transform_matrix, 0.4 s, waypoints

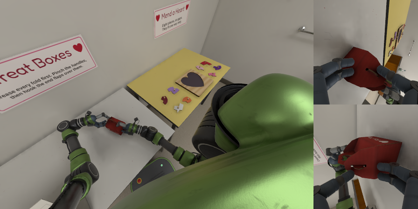R 477 46 862, 63 68 -37, -25 -27 -93, 46, tips 0 -32 129, 12 31 131, -12 31 131. L 579 100 860, -6 -78 -62, -5 -62 78, 46, tips 0 32 130, 12 -31 131, -12 -31 131. Base. Camera 94 -36 1570, 49 -29 -82, -51 -86 0
right matrix: 0.731 -0.251 0.635 0.477 -0.683 -0.271 0.679 0.046 0.001 -0.929 -0.369 0.862; gripper: 0.046; thumb: 0.000 -0.032 0.129; index: 0.012 0.031 0.131; middle: -0.012 0.031 0.131
left matrix: 0.997 -0.053 -0.063 0.579 -0.083 -0.623 -0.778 0.100 0.002 0.781 -0.625 0.860; gripper: 0.046; thumb: 0.000 0.032 0.130; index: 0.012 -0.031 0.131; middle: -0.012 -0.031 0.131
base: 0.000 0.000 0.000

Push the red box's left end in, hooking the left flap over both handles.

right matrix: 0.743 -0.260 0.617 0.464 -0.670 -0.296 0.681 0.037 0.006 -0.919 -0.394 0.869
left matrix: 0.998 -0.031 -0.047 0.602 -0.057 -0.631 -0.773 0.114 -0.006 0.775 -0.632 0.874; index: 0.012 -0.032 0.131; middle: -0.012 -0.030 0.131
